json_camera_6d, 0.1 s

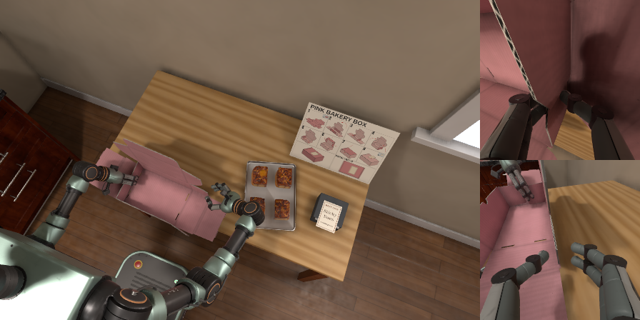R -116 139 1379, -71 -25 66, 56 -77 31, 33, tips 0 -26 145, 12 25 146, -12 25 146. L -459 80 1439, 47 17 86, -81 -30 50, 0, tips 0 7 144, 12 -8 147, -12 -7 147. Base. Camera 2208, 1 -37 -93
{"right": {"position": [-0.116, 0.139, 1.379], "rotation": [-0.433, -0.591, -0.681, 0.559, -0.769, 0.311], "gripper": 0.033, "thumb": [0.000, -0.026, 0.145], "index": [0.012, 0.025, 0.146], "middle": [-0.012, 0.025, 0.146]}, "left": {"position": [-0.459, 0.080, 1.439], "rotation": [-0.345, 0.939, 0.007, -0.810, -0.301, 0.504], "gripper": 0.000, "thumb": [0.000, 0.007, 0.144], "index": [0.012, -0.008, 0.147], "middle": [-0.012, -0.007, 0.147]}, "base": [0.000, 0.000, 0.000]}

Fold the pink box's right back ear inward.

{"right": {"position": [-0.140, 0.133, 1.389], "rotation": [-0.434, -0.595, -0.677, 0.567, -0.764, 0.309], "gripper": 0.025, "thumb": [0.000, -0.022, 0.145], "index": [0.012, 0.020, 0.146], "middle": [-0.012, 0.020, 0.146]}, "left": {"position": [-0.460, 0.081, 1.443], "rotation": [-0.346, 0.938, -0.001, -0.810, -0.299, 0.505], "gripper": 0.000, "thumb": [0.000, 0.001, 0.142], "index": [0.012, 0.004, 0.141], "middle": [-0.012, 0.008, 0.139]}, "base": [0.000, 0.000, 0.000]}
